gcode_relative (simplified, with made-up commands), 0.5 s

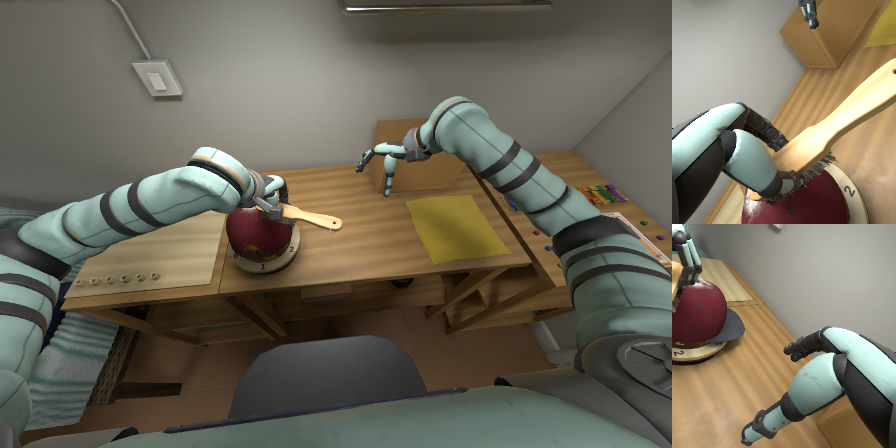R 483 -139 1061, -16 31 -94, 88 48 1, 81, tips 13 -10 103, 17 88 104, 3 90 105. L 433 75 1041, 2 -5 -100, -94 34 -3, 27, tips 8 -18 104, 13 -57 105, 4 -59 105. Base. Head -6 51. Camera 101 -10 1429, 58 -7 -81, -11 -99 1

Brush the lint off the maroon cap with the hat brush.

T1 G91 G1 X-0.2 Y1.7 Z0.3 A-0.1 B0.0 C0.0 S80.6
T2 G91 G1 X27.5 Y104.8 Z4.7 A-2.0 B-1.2 C-12.1 S11.9
T2 M100 (thumb) 1.5 -0.2 0.6
